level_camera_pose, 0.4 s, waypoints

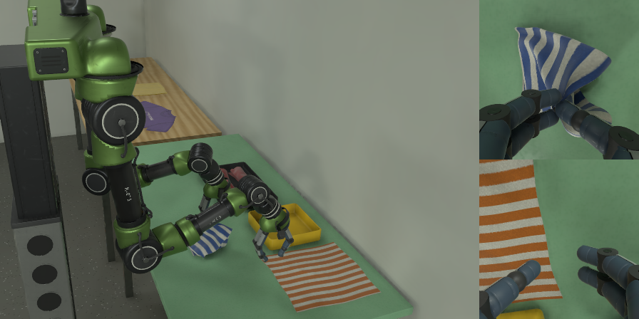R 126 906 1267, 0 100 0, -96 0 -29, 36, tips 0 -27 146, 12 26 147, -12 26 147. L -64 910 1458, -13 99 -5, 93 13 35, 0, tips 0 5 143, 12 -7 145, -12 -7 145. Base. Camera 1014, 1 43 90, 100 -3 0
R531726567500600500404500471036t500500500i500500500m500500500 L484727614487599495593513535000t500500500i500500500m500500500 B500500500

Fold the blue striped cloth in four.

R531727567500600500404500471036i500499500 L490733617484599494592517535000t500490496i500508497m500508496
